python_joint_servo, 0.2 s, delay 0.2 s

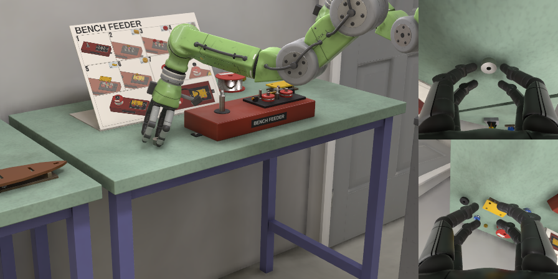R joints 6 -3 40 84 140 120 16, 582 -248 151, 40 -3 -91, -42 88 -22, 31, tips 19 -24 147, 18 23 147, -18 24 147, -18 -23 147. L joints 24 -7 40 67 138 100 96, 498 433 23, 17 29 -94, -87 50 0, 40, tips 18 28 146, 18 -28 146, -18 -28 146, -18 28 147. Torso joints 801. Base. Camera -848 1285 569, 75 -58 -33, -61 -79 0
right.servo_j([0.106, -0.058, 0.703, 1.465, 2.440, 2.089, 0.271])
right.gripper.move(0.031)
right.move_thumb(0.019, -0.024, 0.147)
right.move_index(0.018, 0.023, 0.147)
right.move_middle(-0.018, 0.024, 0.147)
right.move_ring(-0.018, -0.023, 0.147)
left.servo_j([0.410, -0.130, 0.698, 1.162, 2.407, 1.738, 1.671])
left.gripper.move(0.040)
left.move_thumb(0.018, 0.028, 0.146)
left.move_index(0.018, -0.028, 0.146)
left.move_middle(-0.018, -0.028, 0.146)
left.move_ring(-0.018, 0.028, 0.147)
torso.move(0.801)
base.move(0.000, 0.000, 0.000)

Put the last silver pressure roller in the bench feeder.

right.move_thumb(0.019, -0.023, 0.146)
right.move_middle(-0.018, 0.023, 0.146)
right.move_ring(-0.018, -0.024, 0.147)
left.servo_j([0.410, -0.131, 0.697, 1.163, 2.407, 1.736, 1.671])
left.gripper.move(0.023)
left.move_thumb(0.018, 0.021, 0.146)
left.move_index(0.018, -0.020, 0.146)
left.move_middle(-0.018, -0.020, 0.146)
left.move_ring(-0.018, 0.020, 0.147)
